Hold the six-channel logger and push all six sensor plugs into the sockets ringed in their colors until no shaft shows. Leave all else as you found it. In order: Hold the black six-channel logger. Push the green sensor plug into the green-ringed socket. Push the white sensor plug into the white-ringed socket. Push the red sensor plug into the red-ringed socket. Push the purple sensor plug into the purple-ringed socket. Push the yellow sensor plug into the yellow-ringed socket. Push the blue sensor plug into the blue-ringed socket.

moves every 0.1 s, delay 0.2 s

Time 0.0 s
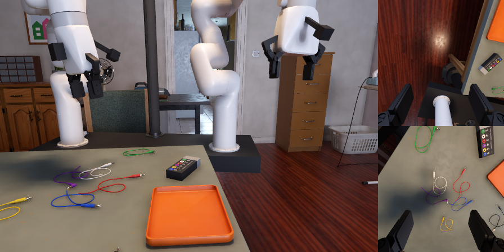C513 R438519400511599503574494433089e379445491 L564510407495599491404493474089e519446508

hold
L496503500500496501500
L490507500499490502496
L478514499498478504500
L467520498497466506496
L457527498497457509500
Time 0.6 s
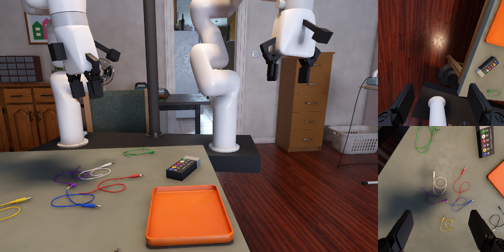C513 R438519400511599503574494433089e379445491 L561512407494599489407491465085e518446509

L455529498498453511497
L453531498498451513500e475514516
L452531498498452514497
L453530498498453515500
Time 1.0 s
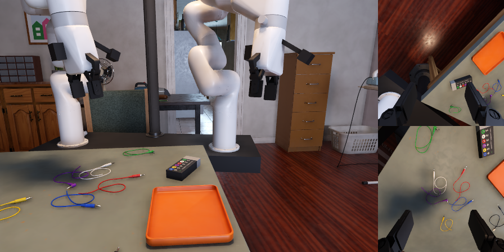C513 R438519400511599503574494433089e379445490 L544522405490598481445479419079e511449514

L453530498499453516497
L452530498500453517500
L452530498500453518497e487513512
L451531498501454520500e489511509
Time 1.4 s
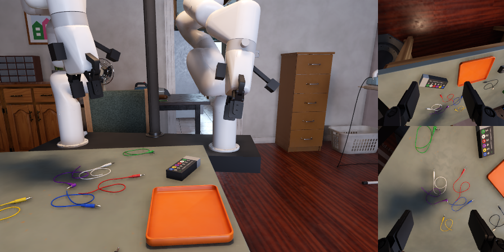C513 R438519400511599503574494433089e379445490 L525534404486595472512473404073e503455520

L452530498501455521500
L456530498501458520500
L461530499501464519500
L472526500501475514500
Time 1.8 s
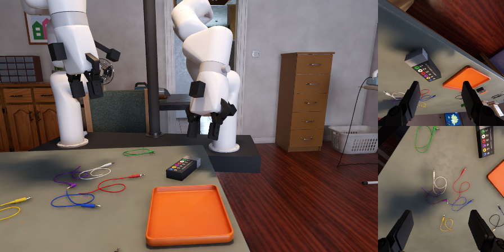C513 R438519400511599503574494433089e379445491 L506547403482591463573487433070e498459523

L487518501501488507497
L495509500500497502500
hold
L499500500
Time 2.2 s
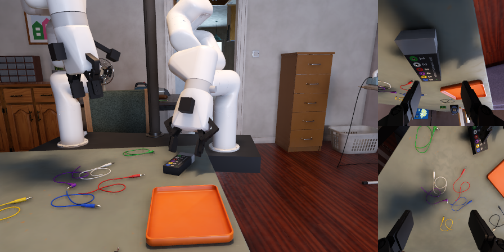C513 R438519400511599503574494433089e379445491 L497556403480589458590500457067e499457519

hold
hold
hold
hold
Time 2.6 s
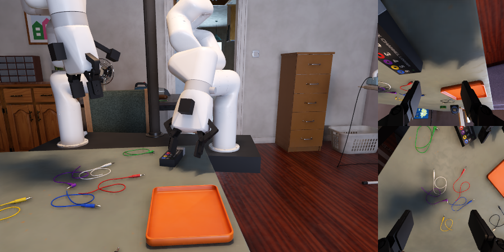C513 R438519400511599503574494433089e379445491 L497556402480588458590500457067e499456518

L498496505501498499500
L494492513504495499500e494516527
L486491528507491498500e495529545
L482495540510488497500e500536552
L480500543510488496500
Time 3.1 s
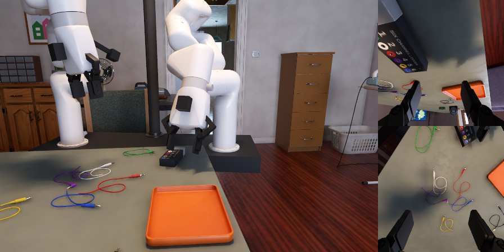C513 R438519400511599503574494433089e379445490 L495554406482590460592501461067e498459523

L485505536509489496500
L491508523506493497500
L496508509
L500506501
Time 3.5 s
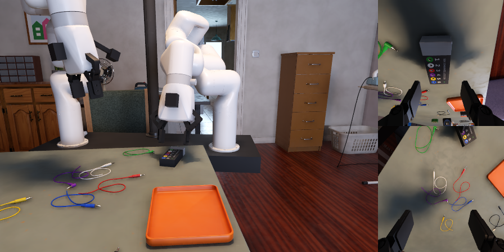C513 R438519400511599503574494433089e379445490 L488554421492595469597500476067e499472542

hold
hold
hold
L499504499
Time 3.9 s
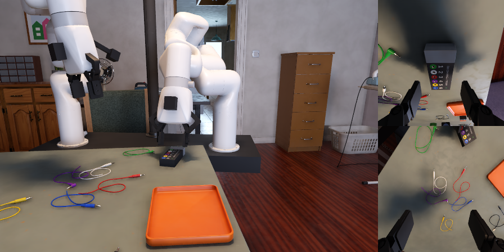C513 R438519400511599503574494433089e379445491 L488556422493595470597500477067e499473542

L499507499
L499506499e504490493
Le511484491
L500503499500500500495e513481489
L500510498e507481484
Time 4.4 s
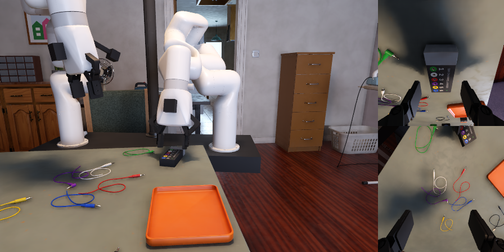C513 R438519400511599503574494433089e379445491 L487558422493595470597500477067e499471541

L499515498e505480479
L499511498e509480480
L500504499e513483485
L500502499499500500496e512487489
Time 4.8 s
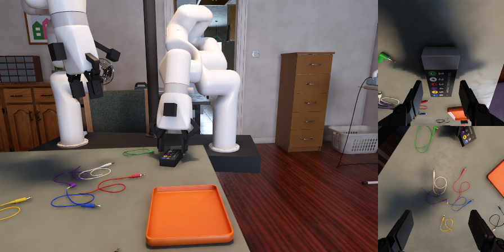C513 R438519400511599503574494433089e379445491 L487561421493595470597500477062e503463534

L500504500e504493492
L500505500e498498495
Le497500498
L500501500500500500460
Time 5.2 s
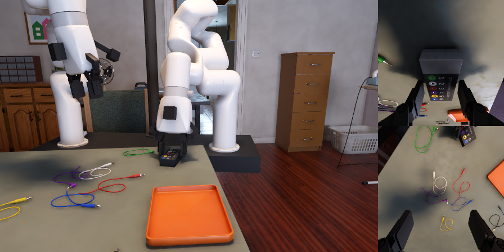C513 R438519400511599503574494433089e379445491 L487563421493595470597500477058e506457529

L500500500500500500460
L500500499500500500460
L500500499500500500490
L500498500500500500490
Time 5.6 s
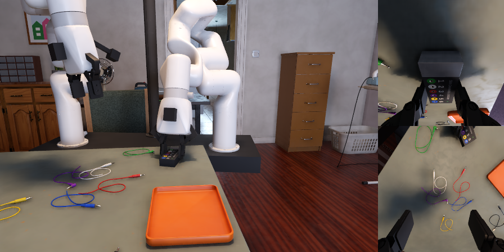C513 R438519400511599503574494433089e379445491 L487564421493595470597500477044e506457528

L500495500500500500490
L500491498500503500500
L501485494500509500500
L502483489500518500500
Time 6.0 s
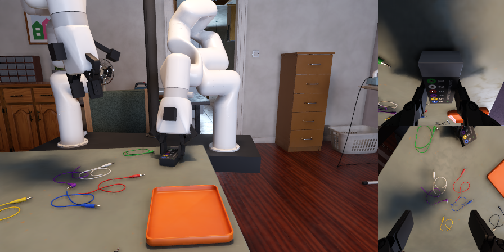C513 R438519400511599503574494433089e379445491 L487563421493595470597500477044e506458529

L504487483501527500500
L505493479501534500500
L506497477500536501500
L506498477500536501500
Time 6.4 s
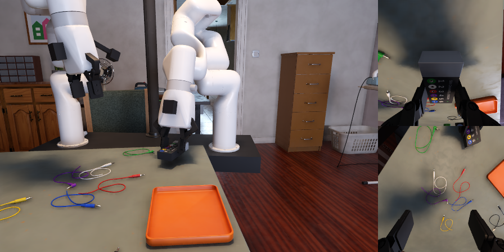C513 R438519400511599503574494433089e379445491 L488558417487595473589499455044e509454525

L506500478500536500500
L506501479499535500500
L506504481499533501500
L505507484500526501500
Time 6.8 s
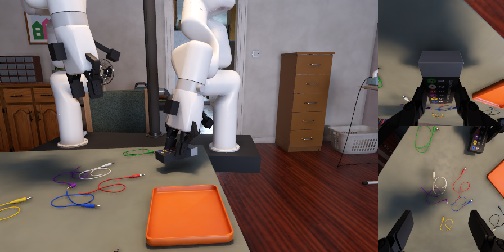C513 R438519400511599503574494433089e379445491 L491557408475595483556500417044e517446506

L503510491500514500500
L500511498
L499511500
L499509500500500500500
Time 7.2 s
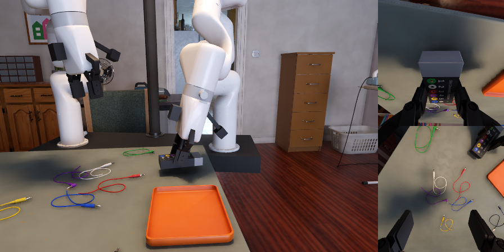C513 R438519400511599503574494433089e379445491 L493560401470595493523500403044e525443491

L500506500
L500504500
hold
hold
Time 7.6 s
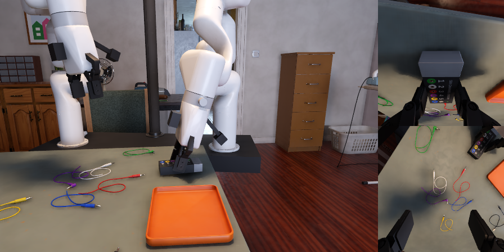C513 R438519400511599503574494433089e379445491 L492563401470595493522500403044e526443487

L500500501
hold
L500500500500500500516
L500500500
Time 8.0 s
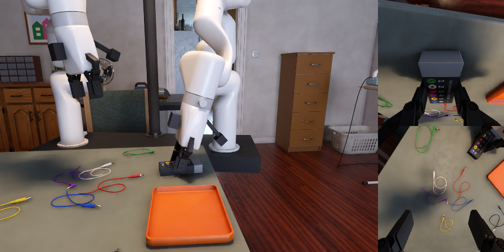C513 R438519400511599503574494433089e379445491 L493564401470595493523500403044e527443487

hold
hold
R501501501500500500495
R504505506500502501500 L501498500
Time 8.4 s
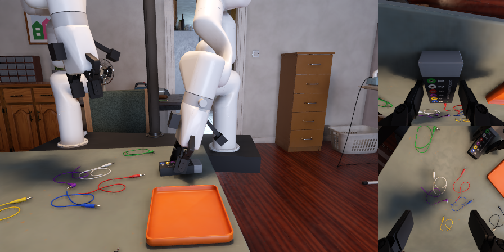C513 R438519400511599503574494433089e379445491 L492564401470595493523500403061e527443487

R510512513499504503484 L501496500
R520523525498507506500 L501491500
R529534535497510509479 L502487500
R533541543496512511500 L503482501499502500500
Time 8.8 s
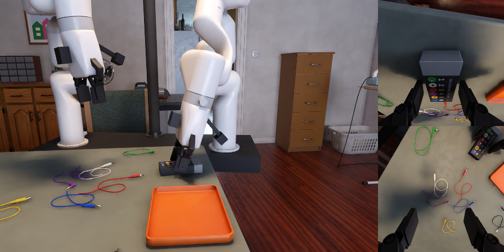C513 R441522403509600502571495430070e379445491 L493563402470595493523500403061e526443488

R534542543495513511479 L504480504498505501491
R534542544495513511500 L508474512493519504500
R535543544495513510484 L514470521486534508483
R530541539495511509500 L517467527480544511500
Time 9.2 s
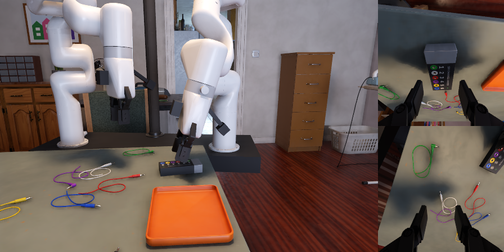C513 R453538420494600496558500419041e382445493 L494555403469595492517497402057e523443495

R523538529495509507500 L516467529477546511491
R513528515 L517467529474545511500
R507518508 L517467530472544511491
R501507500 L518469530470542510500
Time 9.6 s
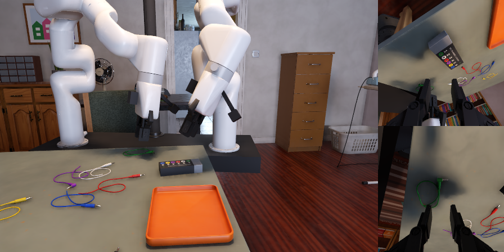C513 R464554434481598491546501411031e391448489 L500542413452587489463468413035e521447515

R499504500500500500500 L516470528469539510497
L513477522475530508500
L509484515483521505500
L505493508491511502500
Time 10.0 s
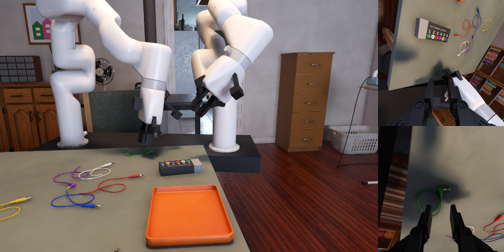C513 R465558435481598490546500411031e393450487 L507530425434574486433434465024e524454532

L502497503
hold
L500500500
hold
